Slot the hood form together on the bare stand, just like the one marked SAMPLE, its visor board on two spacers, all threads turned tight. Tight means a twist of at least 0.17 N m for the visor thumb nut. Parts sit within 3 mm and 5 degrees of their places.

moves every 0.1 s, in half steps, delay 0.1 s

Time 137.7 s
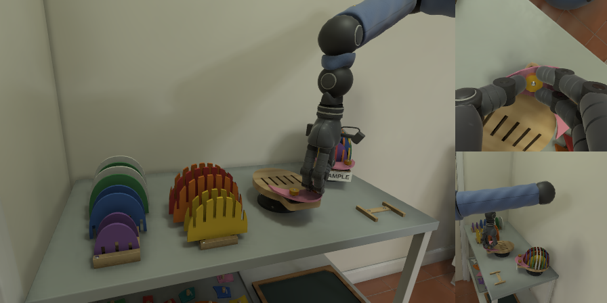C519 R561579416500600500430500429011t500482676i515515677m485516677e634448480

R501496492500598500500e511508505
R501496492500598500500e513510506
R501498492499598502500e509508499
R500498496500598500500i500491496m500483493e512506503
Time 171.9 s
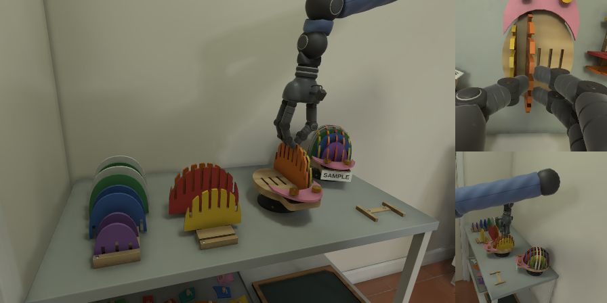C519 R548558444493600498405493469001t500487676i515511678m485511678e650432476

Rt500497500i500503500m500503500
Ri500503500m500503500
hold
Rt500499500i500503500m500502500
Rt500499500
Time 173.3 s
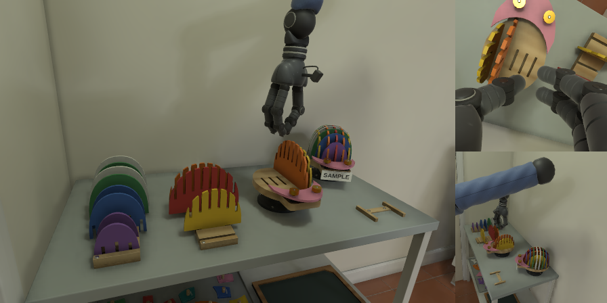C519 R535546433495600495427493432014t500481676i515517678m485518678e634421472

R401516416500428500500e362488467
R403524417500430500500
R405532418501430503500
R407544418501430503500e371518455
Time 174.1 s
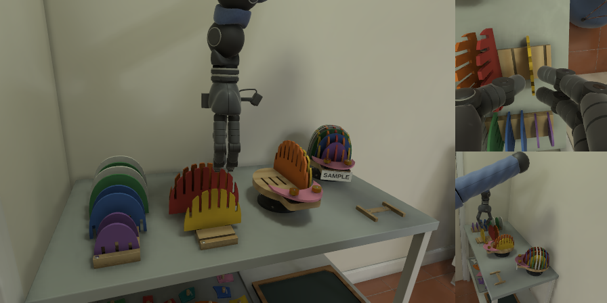C519 R496562400502600496521495402014t500481676i515517678m485518678e576421453

R499528497
R501508498499498502500
R501496498
hold
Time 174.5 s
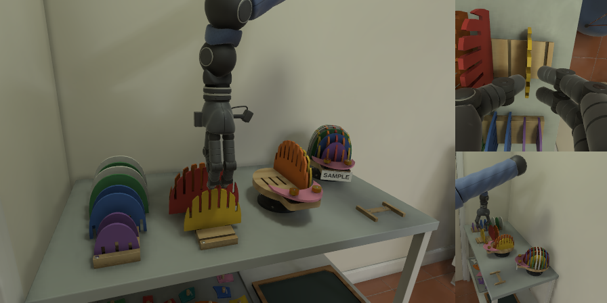C519 R494569399502600496531495405014t500481676i515517678m485518678e571425452

R499500497
R498508499
R499516502
R499522502
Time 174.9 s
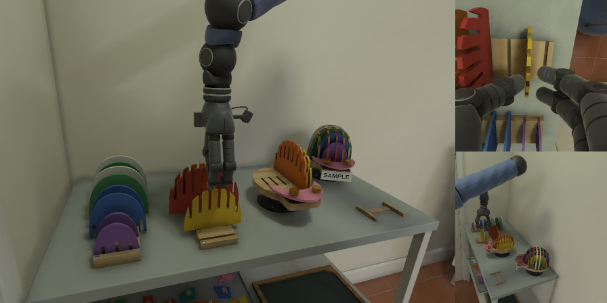C519 R494570399502600496531495405014t500481676i515517678m485518678e571426452

R500524500502502501500
R501520498
R499514497
hold
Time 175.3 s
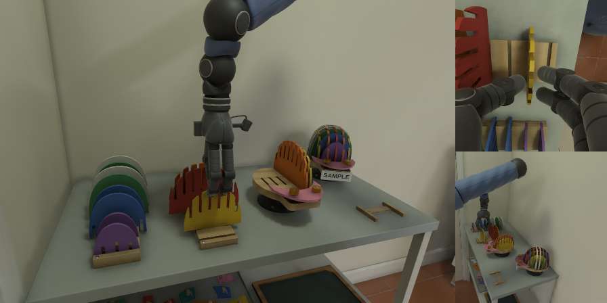C519 R494575399502600496531496405014t500481676i515517678m485518678e569429453

hold
Rt500503500i500496500m500496500
R502498496t500504500i500495500m500495500
Ri500495500
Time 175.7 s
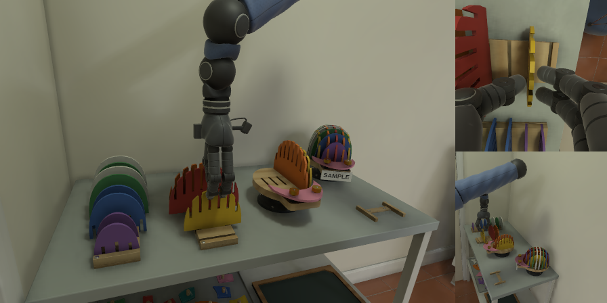C519 R493576399501600496531496405011t500482676i515516678m485516678e569430453

Rt500504500i500495500m500495500
Rt500504500i500495500m500495500
Rt500501500i500495500m500495500
Rt500503499i500497499m500497499
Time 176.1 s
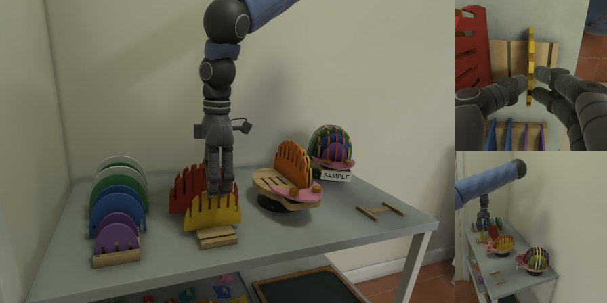C519 R494576399501600496531496405003t500485677i515511679m485511679e569430453

Rt500512494i500491495m500492495
Rt500521490i500485493m500486493
Rt500522489i500484492m500484493
R499496497i500484492m500484493
R501488498i500483492
R501478498
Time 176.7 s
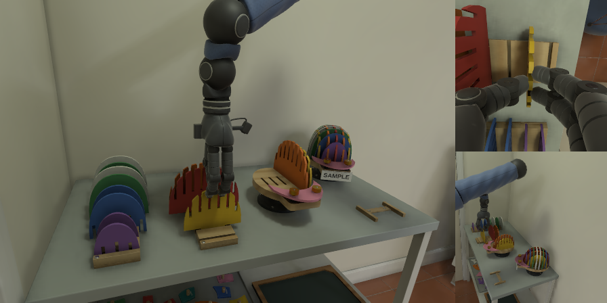C519 R493576399501600496531496405000t500487676i515510678m485510677e569430453

R502470496e510480498
R500468496e510478498
R499476497
hold
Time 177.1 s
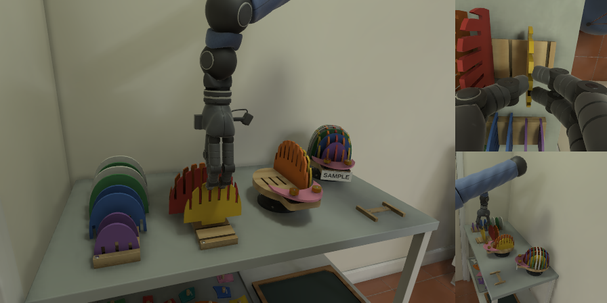C519 R494571399501600496531496405000t500487676i515510678m485510677e571426452

hold
hold
R502472496500502500500
R503440497500508500500
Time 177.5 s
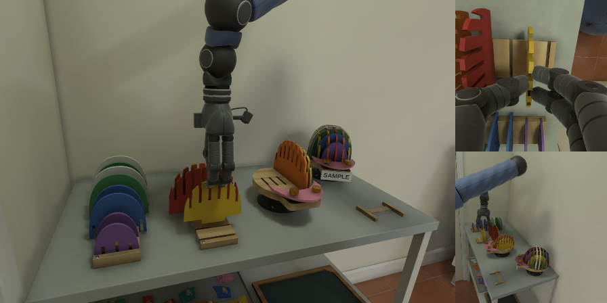C519 R494570399501600496530496405000t500487676i515510678m485510677e571426452

R510410507502518501500e541450500
R518396514502528501500e556442502
R528396527502542501500e568450510
R541408542504554500500e575462517
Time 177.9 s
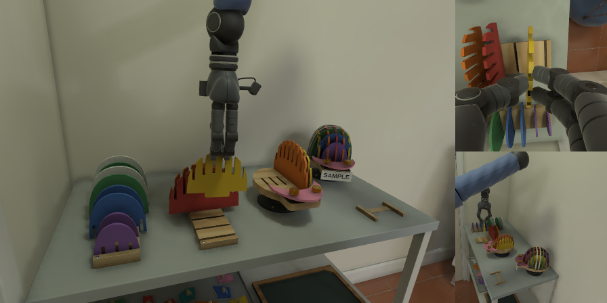C519 R496551402499600497514497401000t500487676i515510678m485510677e580416452

R548436551505558498500e570480524
R550462552503560497500e565494526
R551484554503562497500e558504527
R552498555503562497500e554512527
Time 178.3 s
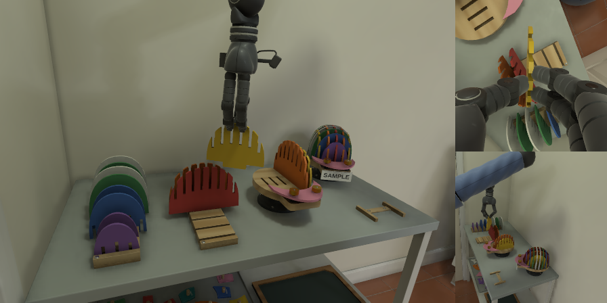C519 R506539413499600500471500404000t500487676i515510678m485510677e596410457

R552510555504562495500e547518527
R552522555504562495500e545528528
R551532554504560495500e541534531
R549540554504560495500e537538531
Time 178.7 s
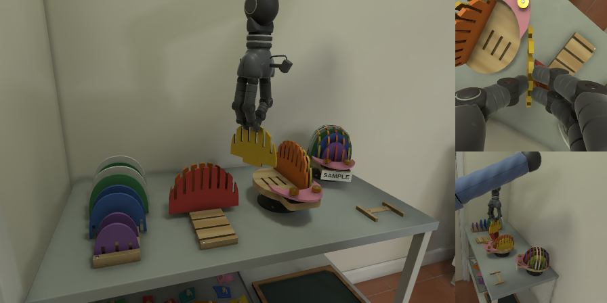C519 R518543426502600502431503428000t500487676i515510678m485510677e607413463

R545550548504560495500e529546530
R539556541503556497500e522546525
R525554524503540497500
R509544508503524499500
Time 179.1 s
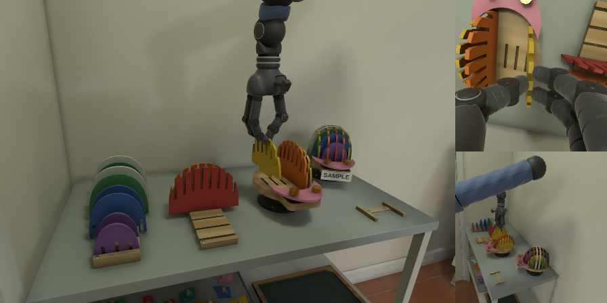C519 R527554437506600502408506462000t500487676i515509678m485510677e614422469

R503524499501510498500
hold
hold
hold
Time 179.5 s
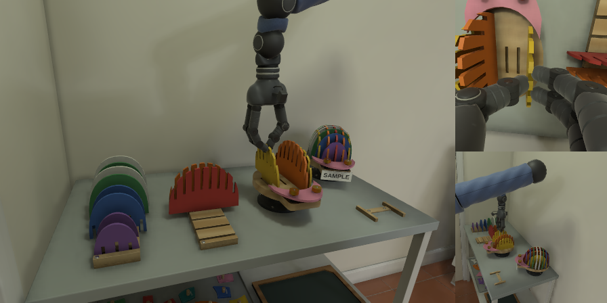C519 R527559437507600502405507469000t500487676i515510678m485510677e613426470

hold
R498500499
R498502499
R498502499
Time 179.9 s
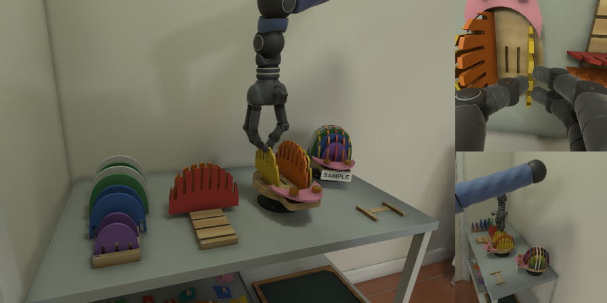C519 R527559438507600502405507469000t500487676i515510678m485510677e613426470

R497500497
R495500496
R495500496
R498500495
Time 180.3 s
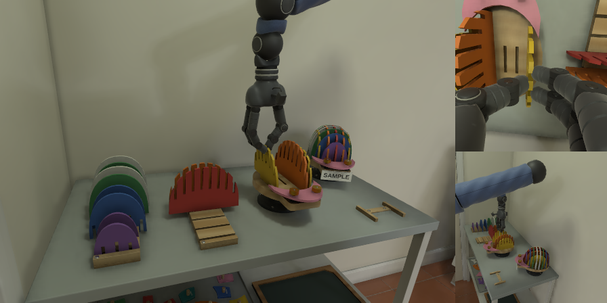C519 R526560438507600502405507469000t500487676i515510678m485510677e612426471

R498502495
hold
R499502497
hold
hold
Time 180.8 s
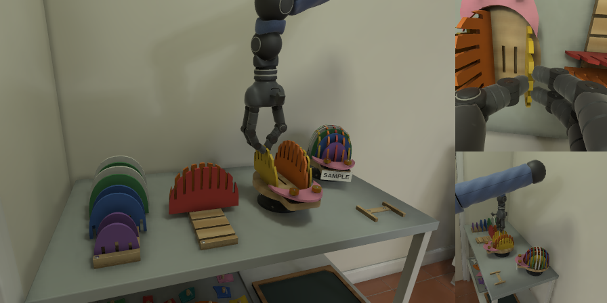C519 R526560437507600502405507469000t500488675i515510678m485510677e611427470

R502496496
R502492496
R505490498
R509490499
hold
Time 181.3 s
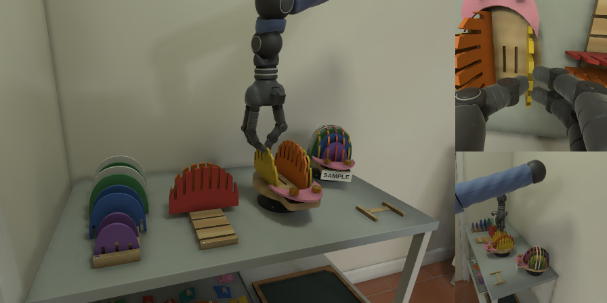C519 R526559437507600502405507469000t500487676i515510678m485510677e612426470

R503496499
hold
hold
R502498496498502504500
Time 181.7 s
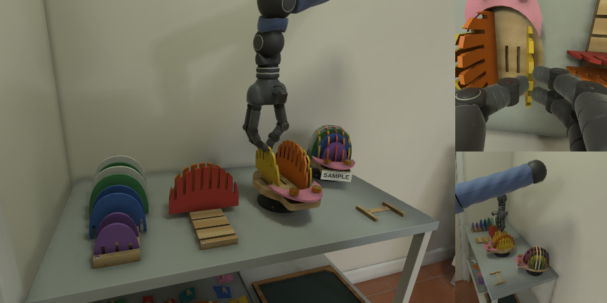C519 R527559438507600502405507469000t500487676i515510678m485510677e613426471

R502498496
R502500496500502504500
hold
R497500497500500500500
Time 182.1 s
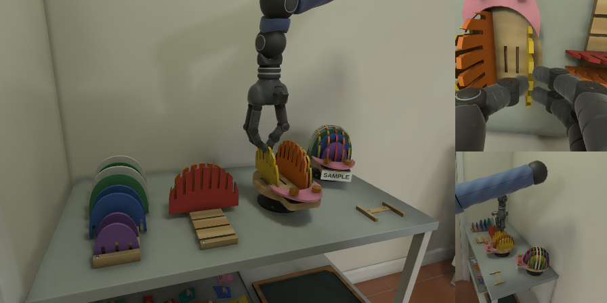C519 R527559438504600502405505470000t500487676i515510678m485510677e615427472

R495500496
R495500496
R498500495
R498500495
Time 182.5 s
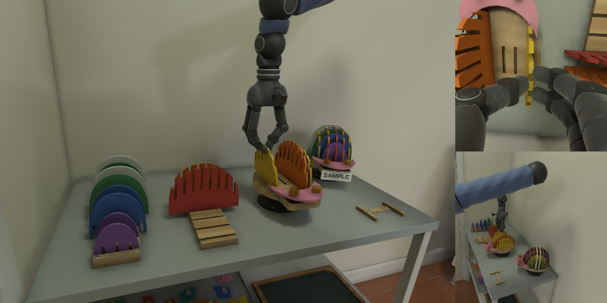C519 R526560438504600501405505470000t500487675i515510678m485510677e615428472

R497500497
hold
R499498497
hold
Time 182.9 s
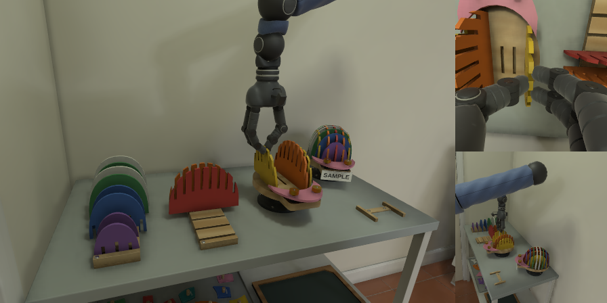C519 R526560437505600501405505470000t500488675i515510678m485510677e614428472

hold
R499498497
R503498497501500503500
R510500498499500508500
R513500499497500512500e550514515
R516500503497500512500e555514515
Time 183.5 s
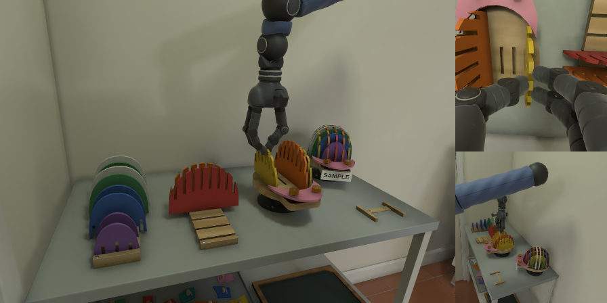C519 R527561437501600501405501470000t500488675i515510678m485510678e617429472

R514502502497498512500e549516512
R511506500496500509500
R506506501498500506500t500511496i500492497m500492497
R503506499t500499500i500499500m500499500
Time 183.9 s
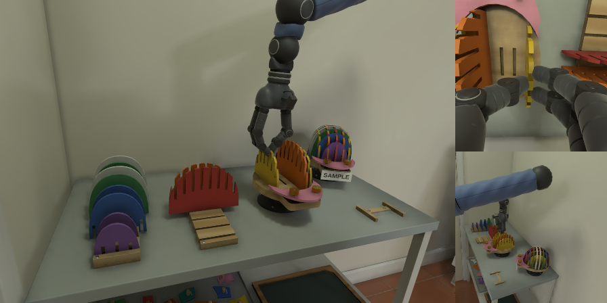C519 R530562438494600498405493470000t500487676i515510678m485510678e627431475

Rt500499500i500501500m500501500
Rt500497500i500503500m500503500
Rt500498500i500503500m500504500
hold
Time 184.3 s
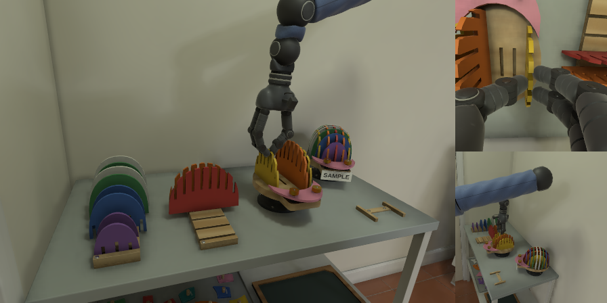C519 R530563438493600498405493470005t500484676i515512678m485512678e628432475

Ri500504500m500503500
hold
Rt500499500
Rm500501500
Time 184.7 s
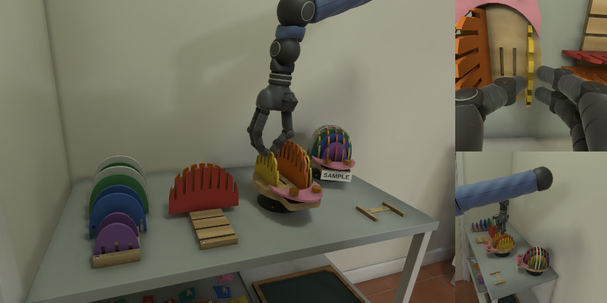C519 R530563438493600498405493470010t500483676i515516678m485516678e628432476

R502494496t500499500
R500472496500496500500
R495448496500488500500t500498500i500501500m500501500
R475442492500468500500
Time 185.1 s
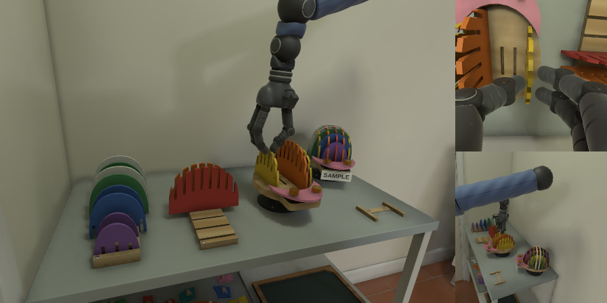C519 R530559438493600498406493467011t500482676i515516678m485516678e629431475

R451450488500446500500m500501500e460466481
R428470484501430498500e428466475
R415486481503422499500e409476474
R407500477503420499500e401486472
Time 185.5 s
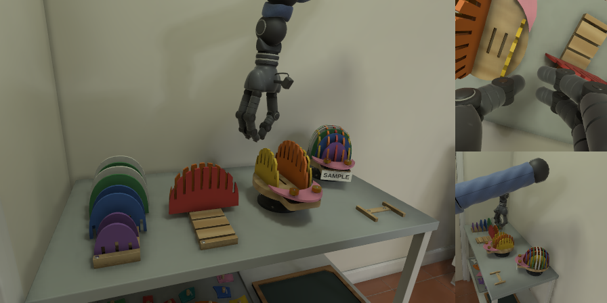C519 R518551436495600495428493431014t500481676i515517678m485517678e621424471

R407508477503420499500e396492468
R409516478502420501500e396496464
R411522479502420501500e396498459
R415532481502420501500e398506458
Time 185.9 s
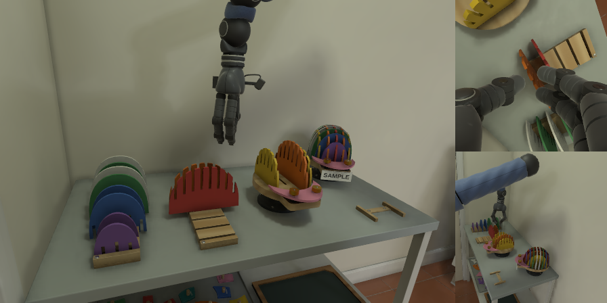C519 R498554432499600494479494402014t500481676i515517678m485517678e598420463

R423536482503424503500
R449538487503444503500e440530483
R475536492501466503500e469548506
R494522498501484503500e490540513
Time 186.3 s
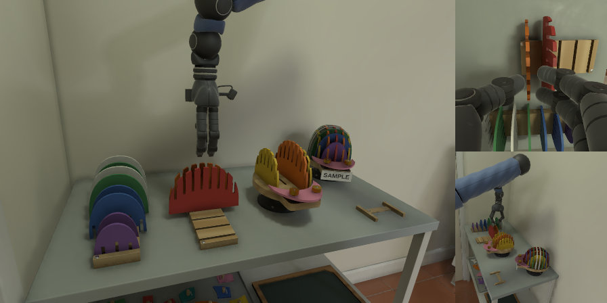C519 R484562429502600495527495404014t500481676i515517678m485517678e579423455

hold
hold
hold
R498498495
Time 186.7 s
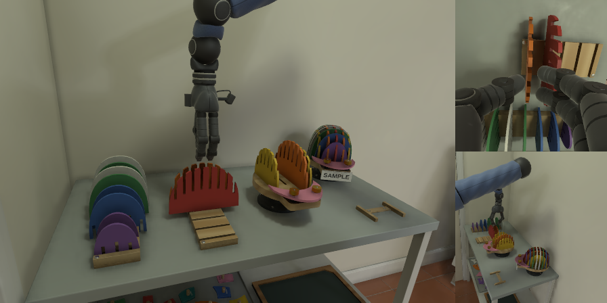C519 R484564429501600496531496405014t500481676i515517678m485517678e578427457

hold
hold
hold
hold
R500498496
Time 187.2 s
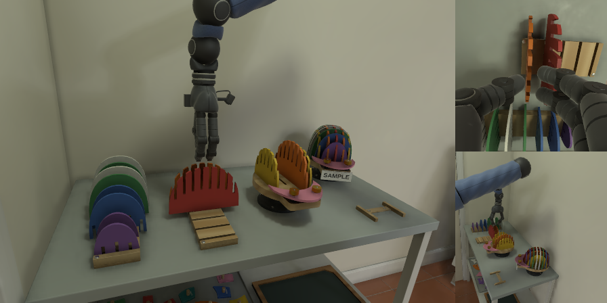C519 R484565429501600496531496405014t500481676i515517678m485517678e578427457

hold
hold
R500506500
R499518502
R499526502501500498500
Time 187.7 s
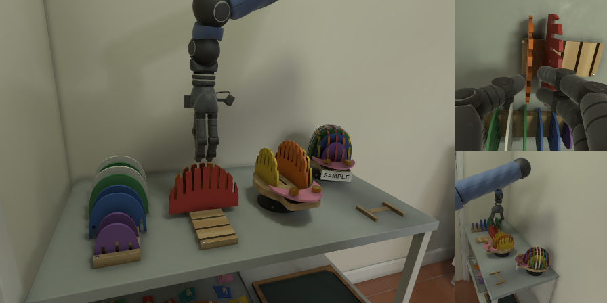C519 R484566429501600496531496405014t500481676i515517678m485517678e578427457

R500526500
R501518498
R501512498
hold
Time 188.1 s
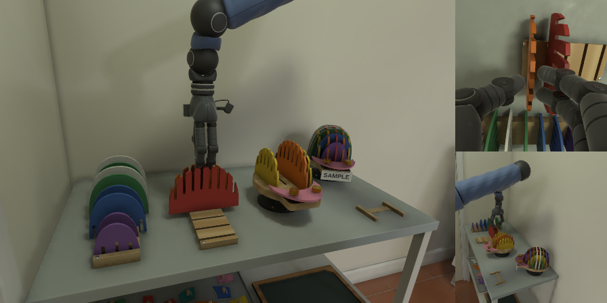C519 R484571429502600496531496405014t500481676i515517678m485517678e576431457

hold
Rt500503500i500496500m500496500
Rt500504500i500495500m500495500
Ri500495500m500495500
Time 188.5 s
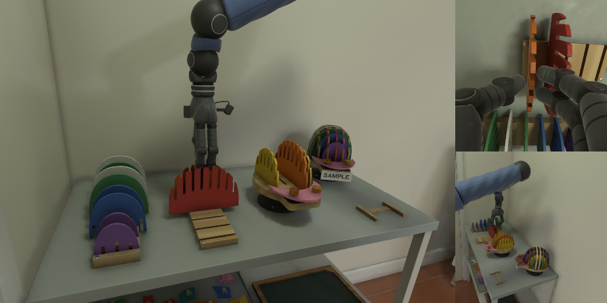C519 R484572429501600496531496405011t500482676i515516678m485516678e576432458

Rt500504501i500495500m500495500
Rt500504500i500495500m500495500
Rt500502500i500494500m500495500
Rt500505498i500496498m500497498
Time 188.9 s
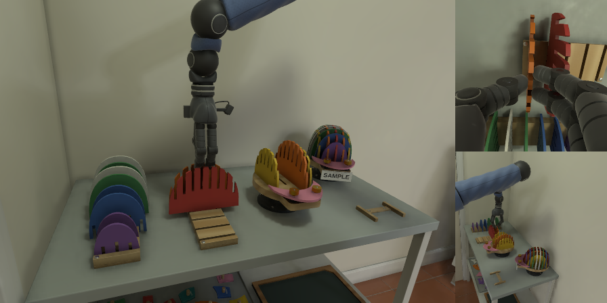C519 R484572429501600496531496405003t500485677i515511679m485511679e576432458

Rt500513494i500491495m500491495
Rt500522489i500485492m500485492
Rt500523488i500483492m500483492
hold
R500488496
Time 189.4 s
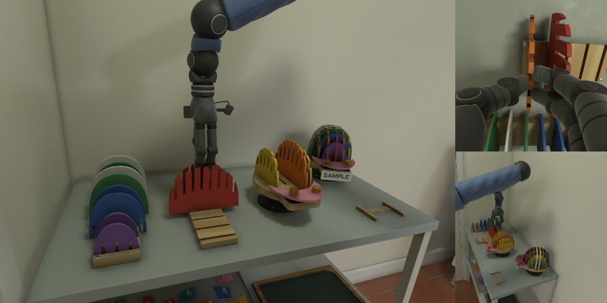C519 R484572430501600496531496405000t500487676i515510678m485510677e576432458

R500478496t500521489
R501470498
R501468498
R499476497
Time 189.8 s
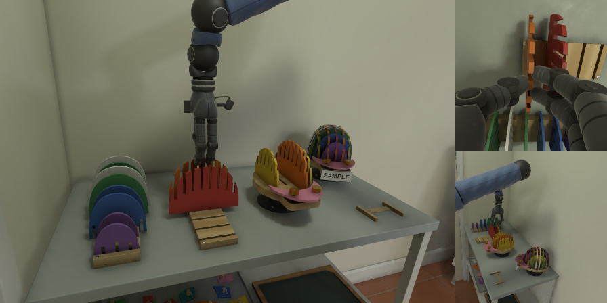C519 R484568430501600496531496405000t500487676i515510678m485510677e577430457

hold
hold
hold
R510476498500514500500e512492503
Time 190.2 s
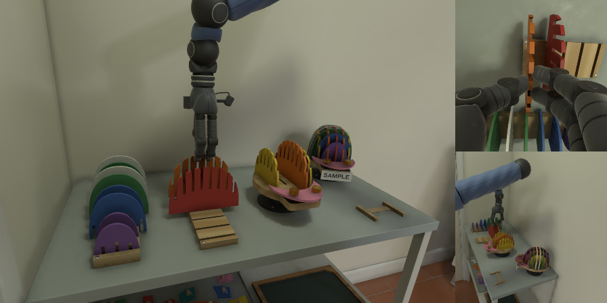C519 R483566430501600496531496405000t500487676i515510678m485510677e577428457

R522450501502528501500e530478506
R540420504504542502500e554466512
R558404507504554500500e571460517
R570394509503562499500e582454516
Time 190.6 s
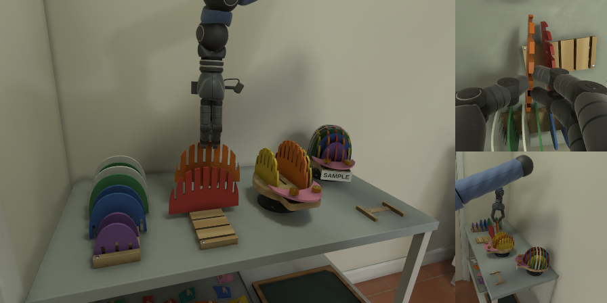C519 R491551431499600498502498400000t500487676i515510678m485510677e589421460

R576394511503564497500
R580400513504566495500
R581410513504566495500
R580426511504566495500e575468504
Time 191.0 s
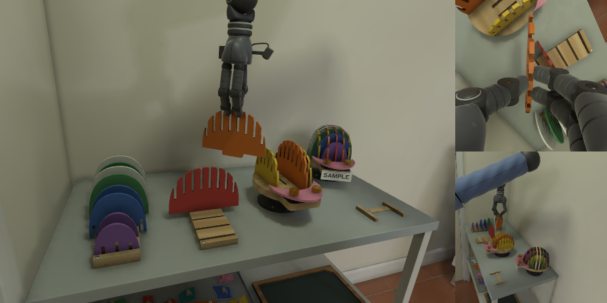C519 R506533434500600501461501408000t500487676i515510678m485510677e604413462

R580442511502566494500e568450488
R576470511503564493500e558464492
R571502511503562493500e546498509
R561546511501556494500e531534524
